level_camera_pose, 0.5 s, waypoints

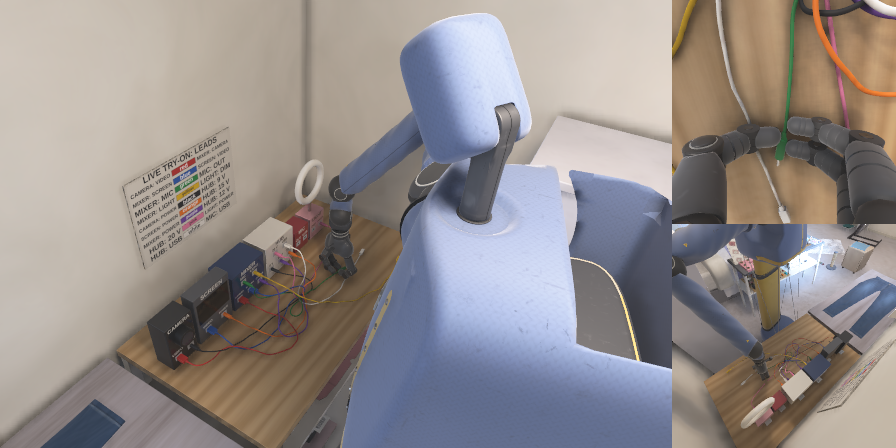R 60 1232 1298, 1 100 1, -74 1 67, 6, tips 0 -15 158, 15 13 159, -15 13 160. Base. Camera 1234, 3 61 79, 100 -4 0
R515808574501600501426501567006t500500500i500500500m500500500 B500500500

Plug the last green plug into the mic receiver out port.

R515808574502600501426501567004t500498500i500492500m500501500
